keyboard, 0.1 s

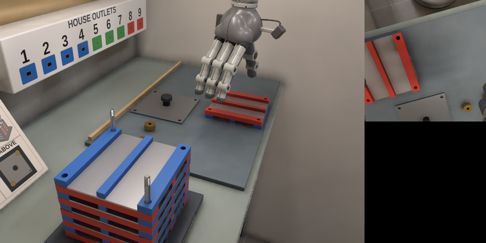R 139 311 731, -2 100 -4, -63 -4 -77, 152, tips 0 -101 171, 30 99 173, 0 99 173, -30 99 173. Base. Camera 462, 2 51 86, 100 -4 0

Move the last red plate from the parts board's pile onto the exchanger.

> d11 f10 w17 q4
